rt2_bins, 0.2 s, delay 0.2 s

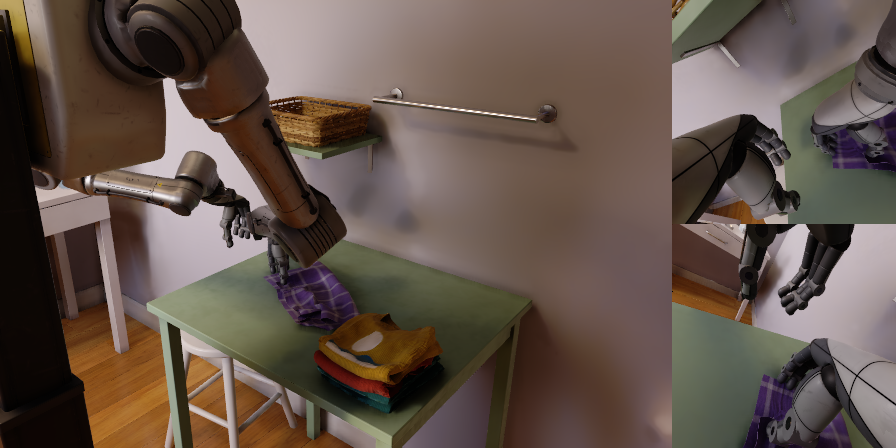R 560 110 18, 2 3 -100, 54 84 3, 51, tips 13 14 133, 25 81 136, 6 80 135, -11 81 131. L 509 200 109, 3 0 -100, -97 -25 -3, 44, tips 14 -21 134, 24 -81 136, 6 -81 135, -11 -81 131. Base. Camera -352 -831 662, 72 59 -36, 64 -77 0

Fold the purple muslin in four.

0 128 130 128 128 128 128 139 129 131 129 128 128 128 128 128 128 128 128 128 128 128 128 128 128 128 147 128 128 128 128 128 128 128 128 128 128 128 128 128 128 128
